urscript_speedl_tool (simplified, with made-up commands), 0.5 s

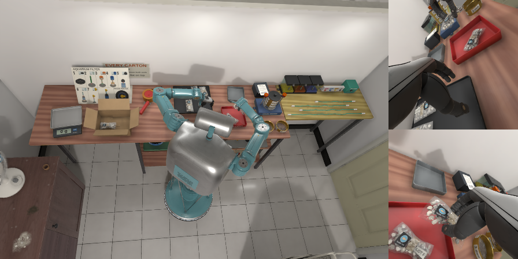R 529 1604 1121, 0 100 0, 60 0 80, 25, tips 15 24 124, 21 63 125, 4 65 125. L 261 1659 1153, 0 100 0, -93 1 -38, 69, tips 15 -5 124, 21 -89 125, 4 -89 125. Base. Camera 1734, 8 87 49, 100 -10 0

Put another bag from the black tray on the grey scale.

right: speedl(in_tool([0.002, -0.001, 0.000, 0.01, 0.00, 0.00]), a=5)
right: rq_move(228)
right: set_thumb([0.000, 0.000, 0.000])
right: set_index([0.000, 0.000, 0.000])
right: set_middle([0.000, 0.000, 0.000])
left: speedl(in_tool([-0.135, 0.168, 0.004, 0.01, 0.00, 0.45]), a=5)
left: rq_move(69)
left: set_thumb([0.000, 0.000, 0.000])
left: set_index([0.000, 0.000, 0.000])
left: set_middle([0.000, 0.000, 0.000])
set_base([0.000, 0.000, 0.000])
